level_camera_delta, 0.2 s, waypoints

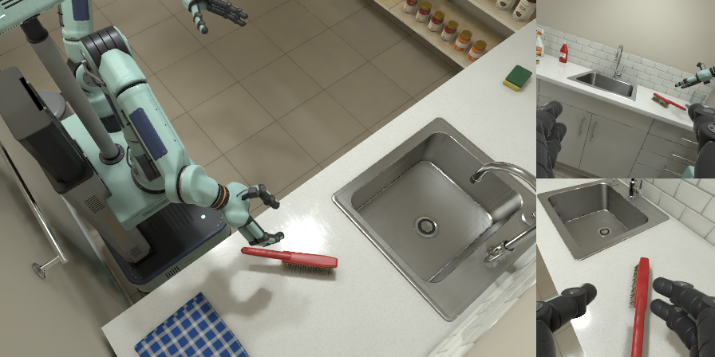R 8 1037 432, 70 72 -2, -1 -2 -100, 70, tips 0 -49 177, 15 44 178, -15 44 178. L -158 1018 1150, 69 10 -72, -65 -35 -67, 152, tips 0 92 177, 15 -91 178, -15 -91 178. Camera 1253, 0 88 47, 100 1 0

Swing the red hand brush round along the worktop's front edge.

R498537469502509510495t500504500i500497500m500497500 L500500500500500500500
